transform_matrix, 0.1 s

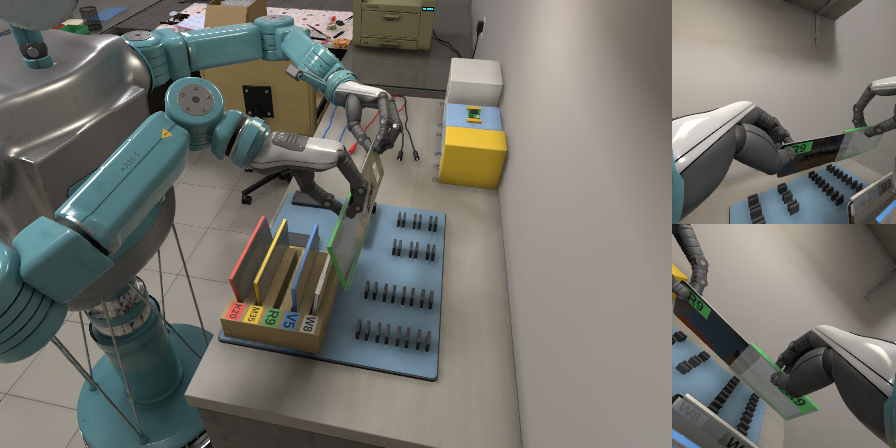R 611 -74 202, 44 5 -90, 89 14 44, 1, tips 18 40 122, 22 57 124, 5 56 123. L 607 104 191, 30 -76 -58, -89 -1 -45, 0, tips 17 -43 121, 22 -56 123, 5 -54 120. Base. Camera 751 -537 586, -24 72 -65, 95 31 0
right matrix: -0.145 0.885 0.442 0.611 0.989 0.136 0.051 -0.074 -0.015 0.444 -0.896 0.202; gripper: 0.001; thumb: 0.018 0.040 0.122; index: 0.022 0.057 0.124; middle: 0.005 0.056 0.123
left matrix: -0.338 -0.892 0.299 0.607 -0.654 -0.006 -0.756 0.104 0.677 -0.451 -0.582 0.191; gripper: 0.000; thumb: 0.017 -0.043 0.121; index: 0.022 -0.056 0.123; middle: 0.005 -0.054 0.120
base: 0.000 0.000 0.000

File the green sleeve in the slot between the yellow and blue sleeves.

right matrix: -0.145 0.885 0.442 0.611 0.989 0.136 0.051 -0.074 -0.015 0.445 -0.896 0.202; gripper: 0.000; thumb: 0.019 0.057 0.115; index: 0.021 0.048 0.120; middle: 0.005 0.048 0.119
left matrix: -0.339 -0.892 0.300 0.609 -0.653 -0.006 -0.757 0.073 0.677 -0.452 -0.581 0.192; thumb: 0.019 -0.059 0.113; index: 0.021 -0.047 0.119; middle: 0.005 -0.047 0.117
